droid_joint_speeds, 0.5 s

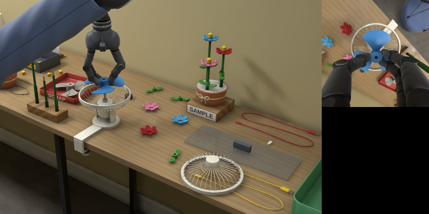R joints 9 125 -5 126 -72 30 28, 472 -581 176, 0 0 -100, -15 99 0, 21, tips 0 -23 176, 15 23 178, -15 20 177. Torso joints 452. Base. Camera -1003 -922 903, 87 9 -49, 11 -99 1

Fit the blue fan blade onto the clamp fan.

[-0.01, 0.07, -0.08, 0.01, 0.11, 0.00, 0.00, 0.96, 0.000, 0.000, 0.000, 0.000, 0.000, 0.000, 0.000, 0.000, 0.000, 0.001, 0.000, 0.000, 0.000]
